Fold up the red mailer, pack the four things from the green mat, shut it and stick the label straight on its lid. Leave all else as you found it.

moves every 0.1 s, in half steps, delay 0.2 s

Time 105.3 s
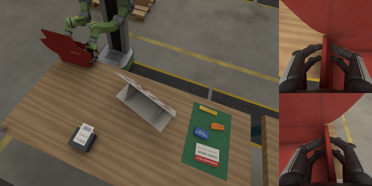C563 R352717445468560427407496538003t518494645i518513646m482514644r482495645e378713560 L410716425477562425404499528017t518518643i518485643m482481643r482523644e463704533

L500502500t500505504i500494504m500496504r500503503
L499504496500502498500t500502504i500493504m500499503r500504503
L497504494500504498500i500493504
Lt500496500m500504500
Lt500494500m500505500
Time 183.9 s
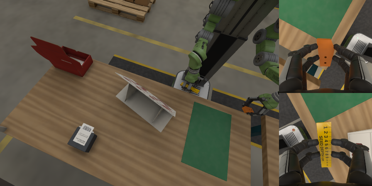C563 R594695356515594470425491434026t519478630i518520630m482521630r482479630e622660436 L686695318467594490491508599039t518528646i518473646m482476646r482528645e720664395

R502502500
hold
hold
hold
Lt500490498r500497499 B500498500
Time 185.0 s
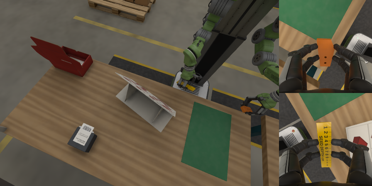C563 R589695358515594470424492436026t519478630i518520630m482521630r482479630e619660440 L684695319467594490491508599039t518528647i518473646m482476646r482527645e717664397

B498471501
B498467500
B498463500
B498460501
B498457501
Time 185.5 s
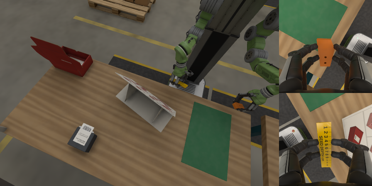C563 R576695364515594470424492435026t519478630i518520630m482521630r482479630e606660445 L671695325467594489490508599039t518528647i518473646m482476646r482527645e705664403

B497453500
B497450500
B497447501
B497445501
B496441501
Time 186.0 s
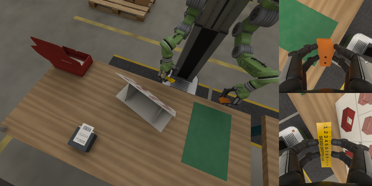C563 R555695374516594470424492435026t519478630i518520630m482521630r482479630e585660455 L650695335467594489490508599039t518528647i518473646m482476646r482527645e684664413

B496439500
B496437500
B496435501
B496433501
B496431501
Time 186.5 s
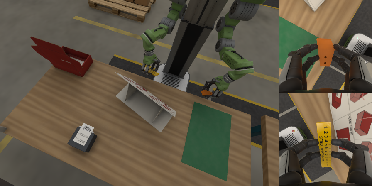C563 R527695387516594470424492435026t519478630i518520630m482521630r482479630e557660468 L622695348467594489490508599039t518528647i518473646m482476646r482527645e656664426

B496430501
B496429501
B496428500
B496427500
B496427501
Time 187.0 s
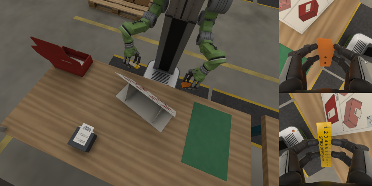C563 R495695402516594470425492435026t519478630i518520630m482521630r482479630e524660483 L590695364467594489490508599039t518528647i518473646m482476646r482527645e623664441

B496426501
B496426501
B495426501
B495426501
B496427501
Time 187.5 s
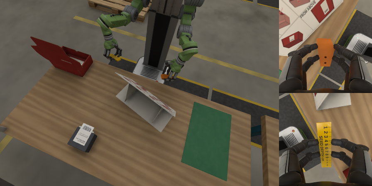C563 R460695418516594470425492435026t519478630i518520630m482521630r482479630e489660499 L555695380467594489489508599039t518528647i518473646m482476646r482527645e588664457

B496428501
B496429501
B496430501
B496431500
B496433500
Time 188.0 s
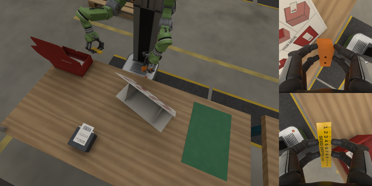C563 R426695433516594470425492434026t519478630i518520630m482521630r482479630e455660515 L521695396467594489489508599039t518528647i518473646m482476646r482527645e554664473

B496435501
B496437501
B496440501
B497442501
B497444501
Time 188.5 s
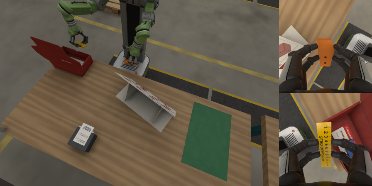C563 R394695448516594470425492434026t519478630i518520630m482521630r482479630e423660529 L489695410467594489489508599039t518528647i518473646m482476646r482527645e522664488

B497447500
B497450500
B497453500
B497456501
B498460501
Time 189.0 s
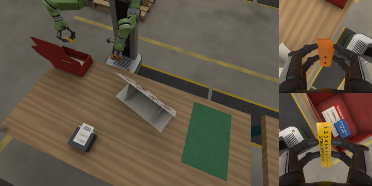C563 R368695459516594470425492434026t519478630i518520630m482521630r482479630e397660541 L463695422468594489489508599039t518528647i518473646m482476646r482527645e496664500

B498464500
Rm500496499r500506497 Lt500489497i501508499r500497499 B498467500
B498471500
B499475501
Lt500492498i501505499m500504499r500502500 B499479500
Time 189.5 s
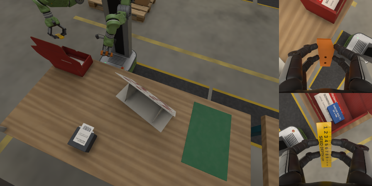C563 R349695468516594470425492434026t519478630i518520630m482521630r482479630e378660549 L445695430468594489489508599039t519528647i518473646m482476646r482527645e478664508

Li501505499 B499482500
Li501505499 B499486500
Lt499491498i501508498m501507498r500500501 B499490500
Li501509498m501508498r500498501 B500494500
Lt499489497i501510497m501510497r500496500
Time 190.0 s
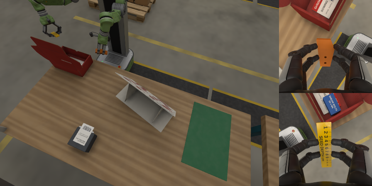C563 R340695472516594470425492434026t519478630i518520630m482521630r482480630e368660553 L435695435468594489488508599040t519528646i518472646m482475646r482529645e468664513

Lt500489497i501510497
Lt500492498i501505499m501505499r500502500
Li501505499
Li501505499
Lt500491497i501508498m501507498r500499499
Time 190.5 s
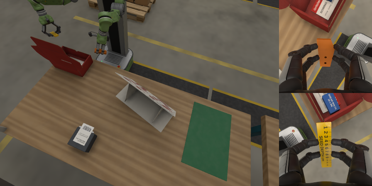C563 R339695472516594470425492434026t519478630i518520630m482521630r482480630e367660554 L434695435467594489488508599039t519528647i518473646m482476646r482528645e466664513

Lt500490497i501509498m501509498r500497499
Lt500489497i501510497r500496499
Li501510498m501509498
Li501509498m501508498
L498500502i501509498m501508498r500498500
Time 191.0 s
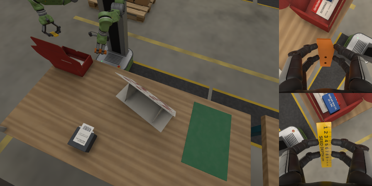C563 R339695472516594470425492434026t519478630i518520630m482521630r482480630e367660554 L434695435467594489488508599039t519528646i518473646m482476646r482528645e466664513

L466504494499510494500
L425506485498520484500
L400508478497526477500
L392508477497528477500
L394508477494530479500
L396506477494530479500
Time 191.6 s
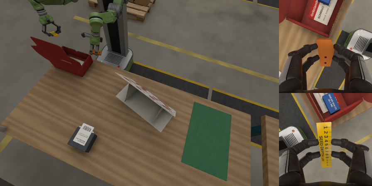C563 R339695472516594470425492434026t519478630i518520630m482521630r482480630e367660554 L422696432475597491501509600039t519528646i518472646m482476646r482528645e460662506

L400508480494528481500
L404508480496526481500i501509498m501508498
Re498498498 L422522480498520484500i501509498m501508498e433484457
L444540481501514488500i501509498m501508498
L468568482505508493500i501509498m501508498
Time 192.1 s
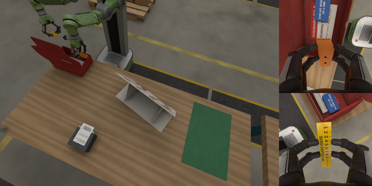C563 R339695472516594470425492434026t519478630i518520630m482521630r482480630e367660554 L395698426492600494528508596039t519528646i518472646m482476646r482528645e441655493

L486586482509504495500i501509498m501508498r501496499
L497580488t499491498i501509498m501508498
L501560492504500500500i501509498m501508498
L502544498i501509498m501508498r501496499
L504536500t500492498i501508498m501507498
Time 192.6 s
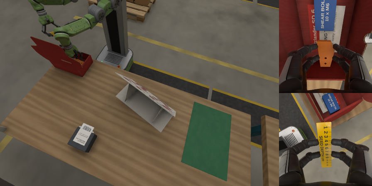C563 R338695472516594470425492434026t519478630i518520630m482521630r482480630e367660554 L386714422500600500536500593037t519526646i518473646m482476646r482528645e432655484

L504526502t500497499i501503499m500503499r500499499
Rt500501500i500495497m500495498r500505498 Lt500501500i500499500m500499500r500501500
Li500499500m500499500
Lt500502500i500498500m500498500r500502500
Lt500502500i500498500m500498500r500503500
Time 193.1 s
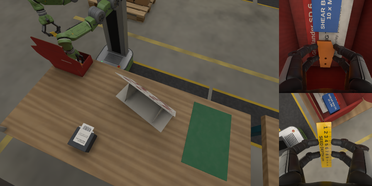C563 R338695472516594470425492434026t519478630i518520630m482521630r482480630e367660554 L386722421500600500536500593039t519527646i518472646m482475646r482529645e432657484

Lt500505500i500495500m500495500r500505500
Lt500507500i500494500m500491500r500507501
Li500494500m500491500r500505501
Lr500502501
Ri500496498
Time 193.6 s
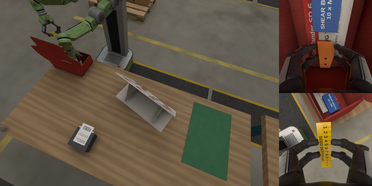C563 R338695472516594470425492434026t519478630i518520629m482521630r482479630e367660554 L386722421500600500536500593049t519533647i518468646m482470646r482534645e432657484

hold
hold
hold
Lr500501500
hold
L504500502
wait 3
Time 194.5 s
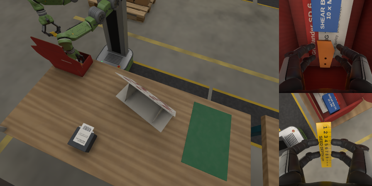C563 R338695472516594470425492434026t519478630i518520629m482521630r482479630e367660554 L386722421500600500536500593056t519536646i518464646m482464646r482536646e432657484

L502466502
Rt500502499i500497499 L501432504498500500500
L505410509494500501500
R506500497500498502500 L510408517492500503500
R530502469503490506500e495508471 L523418523489496505500
R556506440507482511500 L539440527489492505500
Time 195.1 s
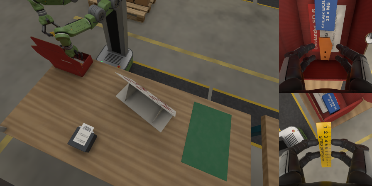C563 R338695472516594470425492434026t519478630i518520630m482521630r482479630e367660554 L387711422499600498536502593056t519536646i518464646m482464646r482537646e433654485

R572508422510478515500 L567472528491484505500
R574506420510478515500 L591490529493478505500
R574506420508476515500e507486457 L607502533495472505500e568538555
R572506422508476515500 L610502538495472507500
R572506422508476515500 L612504538495472505500
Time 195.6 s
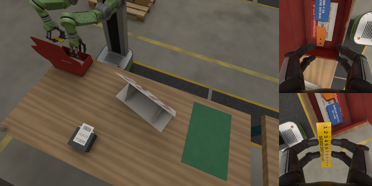C563 R351696458511597479437491423026t519478630i518520630m482521630r482479630e368659541 L399697428495599488525513596056t519536646i518464646m482464646r482537646e444658497

R570504422508476515500 L612504538495470505500
R568508426508478515500 L612506536495470505500
R563512429506480513500 L605504535495472505500
R547526443507484509500 L568504522498482502500
R529544457507488505500
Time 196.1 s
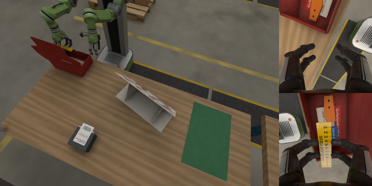C563 R369698437502599490456491411026t519478630i518520630m482521630r482479630e374652519 L428697437492598480499520598056t519536646i518464646m482464646r482537646e461666515

R508570469508494501500 L504502502
R495586477508498497500
R491576489506500497500
R494552497
R498540504
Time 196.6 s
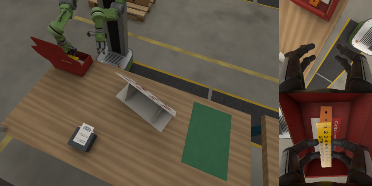C563 R376711426499600499465499407026t519478630i518520630m482521630r482479630e377648504 L437698439492597479491521597056t519536646i518464646m482464646r482537646e464667520

R500534504i500497499m500496499r500504499
R500522504t500501500i500499500m500499500r500501500
Rt500499500i500501500m500501500r500499500
R498504502t500498500i500501500m500501500
Rt500498500i500502500m500502500r500498500
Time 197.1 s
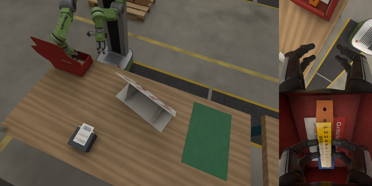C563 R375721425499600500464500407027t519478630i518521630m482521630r482479631e377651502 L437698439493597479491521597056t519536646i518464646m482464646r482537646e464667520

Rt500497500i500503500m500503500r500498500
Rt500497500i500504500m500504500r500496500
hold
Ri500503500
hold
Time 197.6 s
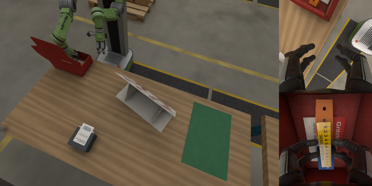C563 R375722425499600500464500407034t519474630i518524630m482525631r482476631e377651502 L437698439493597479491520597056t519536646i518464646m482464646r482537646e464667520

Rr500499500
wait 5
L498502502
hold
hold
hold
R500474502e498478498 L512474469t500494500i500505500m500505500r500495500
R500446504 L523450442498500498500t500489500i500511500m500511500r500489500e490470436
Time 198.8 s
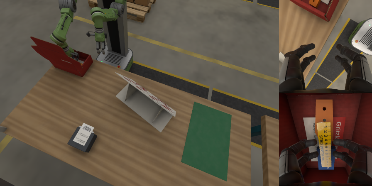C563 R375722425499600500464500407038t519473630i518527630m482527631r482473631e377651502 L436698439493597479491520597056t519536646i518464646m482464646r482537646e464667520

R501428506496500500500 L520458454t500497500i500504500m500504500r500496500
R504430513496500501500 L508490485t500494499i500510499m500510499r500490499
R506418519492500503500 Lt500497500i500502500m500502500r500498500
R503418529487502504500 L500498504i500504500m500504500r500496500
R476444545490508503500 Lt500498500i500503500m500503500r500497500
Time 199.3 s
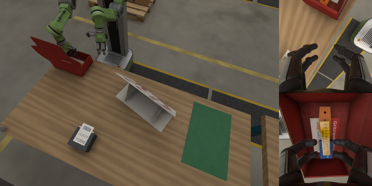C563 R376706426499600497465496407038t519473630i518527630m482527631r482473631e377647505 L440691430493597479491521597039t519528646i518473646m482473646r482528646e463663511

R446474560494514501500 Li500501501m500501501r500499501
R427492568496518500500 Lt500497500i500502500m500503500r500497500
R425494569496520500500 Lt500500501i500499500m500500501r500500501
R427492570494520501500 Lt500501500
R427492570494520501500e478520562 Li500499500m500499500r500501500
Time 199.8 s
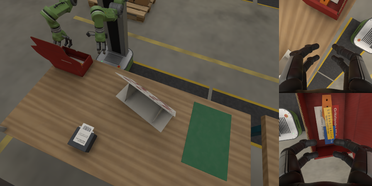C563 R365695439496599488455487411038t519473630i518527630m482527631r482473631e375650520 L440691431493597478491521597032t519524646i518476646m482476646r482525646e463663511

R429492570496520500500
R429494570496520500500
R427494570496520501500
R427494570496520501500
R427492570496520500500
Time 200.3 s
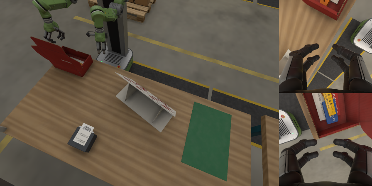C563 R347693456494598482441482422038t519473630i518527630m482527631r482473631e370654537 L440691431493597478491521597034t519525646i518475646m482475647r482525647e463664511

R434492564496520500500
R458496543
R484502518500504502500
hold
hold
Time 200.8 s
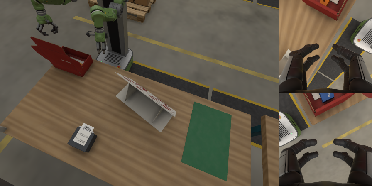C563 R332691471491597479430479432038t519473630i518527630m482527631r482473631e368657549 L440691431494597478491521597034t519525646i518475646m482475647r482525647e463664511

L502502502
hold
R501500504
hold
hold
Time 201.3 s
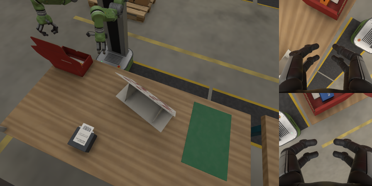C563 R332691470490597480430479432038t519473630i518527630m482527631r482473631e368658549 L440691431494597478491521597034t519525646i518475646m482475647r482525647e463664511

hold
Rt500498502i500502502m500502502r500498502
Rt500490509i500512510m500512510r500488510
Rt500475516i500529516m500529516r500471516
Rt500460514i500536514m500536514r500464514
Ri500531507m500531507r500469507
Rt500480501m500518501r500482501
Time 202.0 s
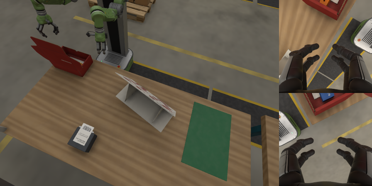C563 R332691471490597480430479432074t519456643i518546644m482546644r482454644e368658549 L440691431494597478491521597034t519525646i518475646m482475647r482525647e463664511

Rt500491499i500510499m500511499r500490499
Rr500495499
hold
hold
R507466473490488483500t500508500i500494500m500494500r500506500e480496469 L483482472507508521500
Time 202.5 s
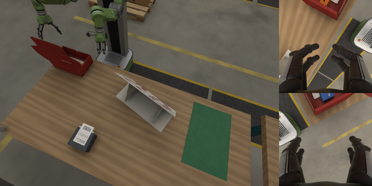C563 R332691471490597480430479432126t519426647i518573647m482574647r482427647e368658549 L440691431494597478491521597034t519525646i518475646m482475647r482525647e463664511

R513432443478474467500t500513500i500488500m500488500r500511500e456486444 L465462441513516544500
R511414425473466460500i500488500m500489500r500511500e443468437 L457452424516520554500e507468446
R511416425473464458500t500508500i500489500m500489500r500511500 L457454424517522555500
R513414427473464458500t500506500i500489500m500489500r500511500 L459452424517522555500
R515414429473464458500i500489500m500489500r500511500 L459450424516520554500
